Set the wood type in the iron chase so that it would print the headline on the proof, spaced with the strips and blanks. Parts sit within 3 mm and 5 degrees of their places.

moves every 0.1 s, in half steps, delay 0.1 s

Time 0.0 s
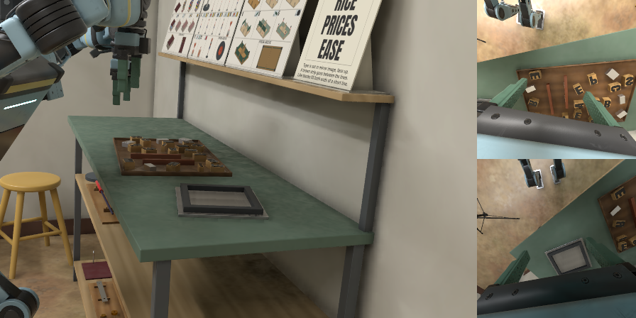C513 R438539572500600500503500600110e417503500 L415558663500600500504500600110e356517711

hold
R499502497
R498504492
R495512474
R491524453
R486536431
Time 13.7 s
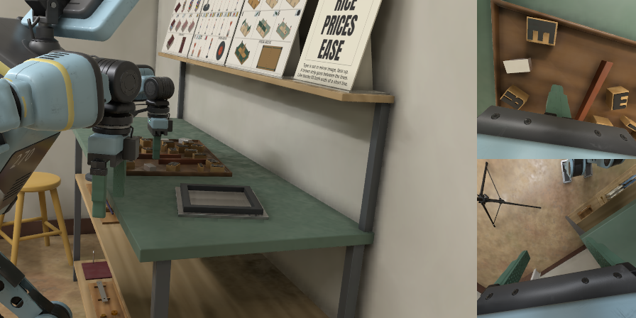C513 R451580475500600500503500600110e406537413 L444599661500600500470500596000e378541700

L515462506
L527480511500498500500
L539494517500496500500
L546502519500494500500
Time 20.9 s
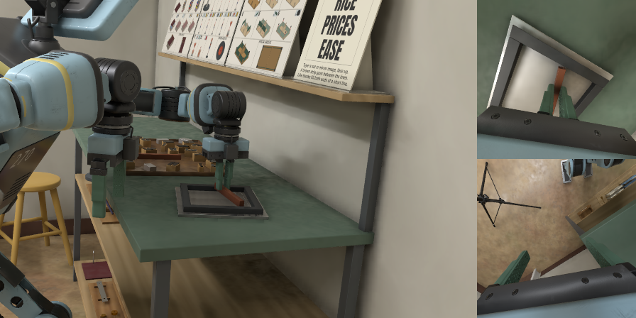C513 R451580475500600500503500600110e406537413 L500599587500600500592500540011e458556650

L507504502500522500500
L507504502500520500500
L507504502500520500500
L506506501500518500500
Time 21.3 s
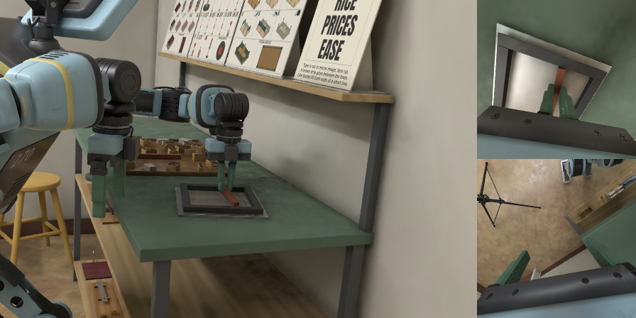C513 R451580475500600500503500600110e406537413 L501600587500600500597500524011e458556649

L503508500
L500508500
hold
hold
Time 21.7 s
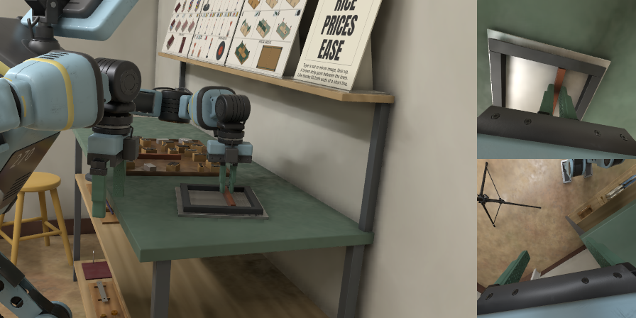C513 R451580475500600500503500600110e406537413 L502601587500600500599500517011e458557649

L500502500500500500510
L500502500500500500508
hold
hold
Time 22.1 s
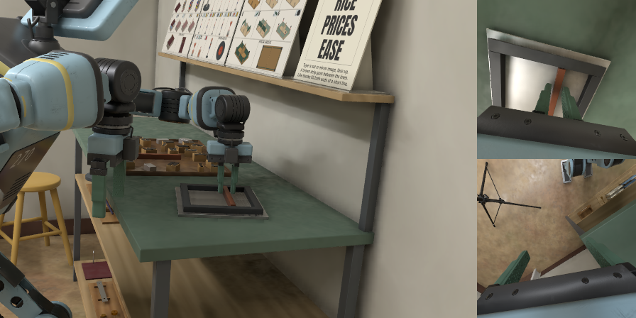C513 R451580475500600500503500600110e406537413 L502602587500600500599500516020e458557649

hold
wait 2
L500488500
L500476503500502500500
L494460512500506500500
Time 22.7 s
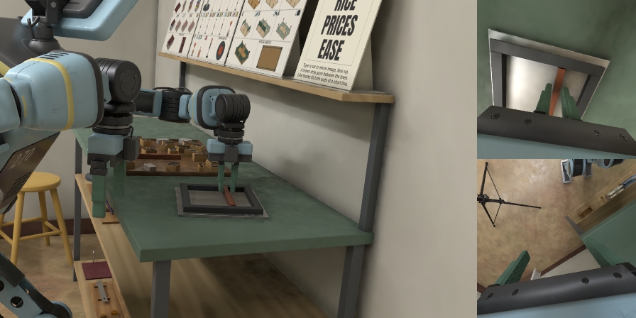C513 R451580475500600500503500600110e406537413 L502600587500600500599500516019e458557649

L487450526500510500505
L472462554500522500500e474480554
L456484585501538502500e456488582
L443496608501546502500e435496601
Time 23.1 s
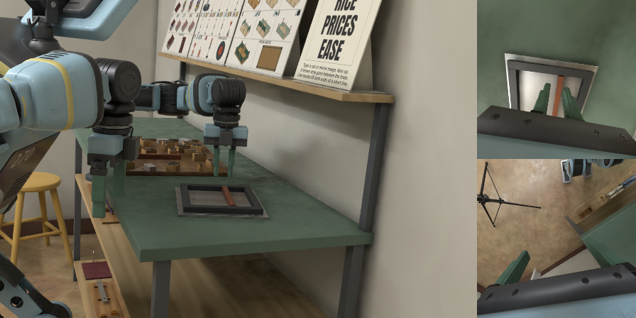C513 R451580475500600500503500600110e406537413 L497592596501600500600499503024e456553655

L437498619501552502500
L436500621501554502500
L436502621501554502500
L435500623501554502500
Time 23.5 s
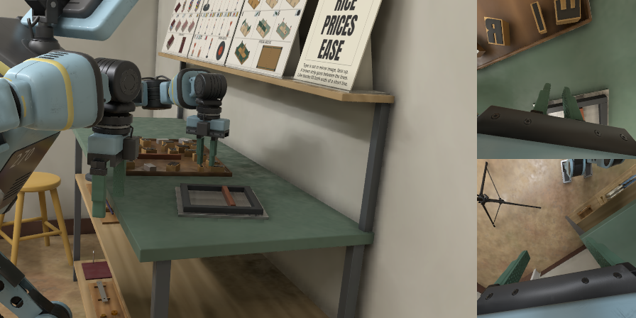C513 R451580475500600500503500600110e406537413 L484591621500600500594500465024e440552677

L435500623501554502500
L436500621500554500500
L435502620501552502500
L435502620501552502500
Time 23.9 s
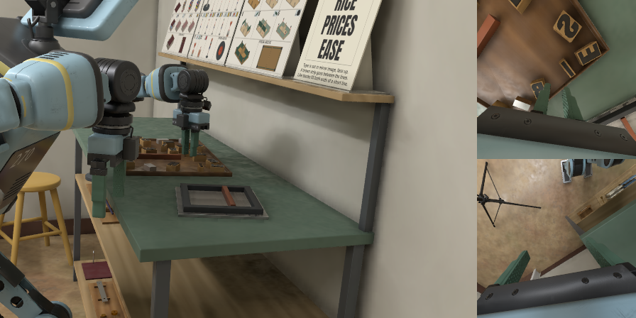C513 R451580475500600500503500600110e406537413 L469591648501600499572499431024e414551694

L438502620501554502500
L440508616501552502500
L445512604501546502500e398482508
L458516575500534500500e430492500
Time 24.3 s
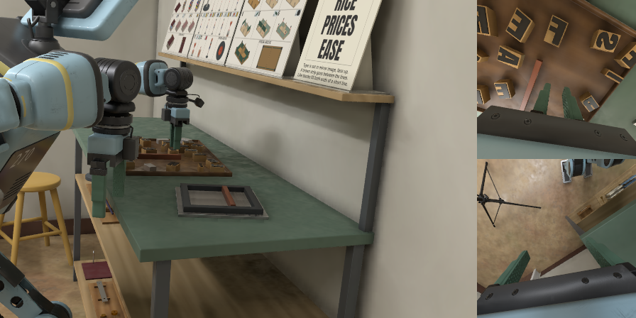C513 R451580475500600500503500600110e406537413 L455593673500600500541500409024e387546700

L477514545500522500500
L491510520
L498506507
hold
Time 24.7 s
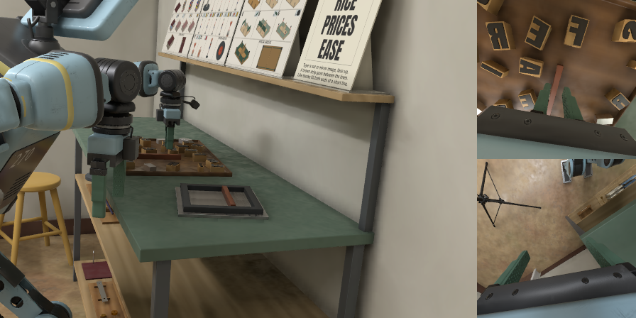C513 R451580475500600500503500600110e406537413 L450595682500600500528500404024e376544700

hold
hold
L500500500500502500500
hold
hold
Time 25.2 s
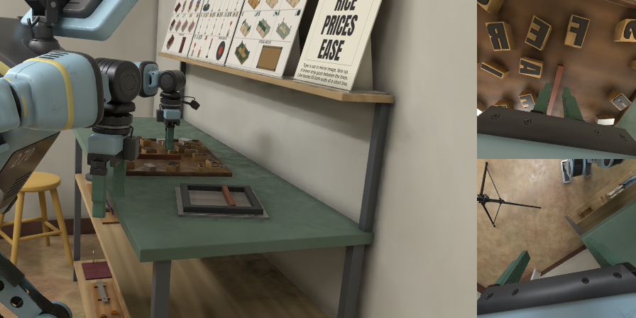C513 R451580475500600500503500600110e406537413 L450596682500600500527500404024e376544700

L500504500
L500512500
L500522500
L500530500
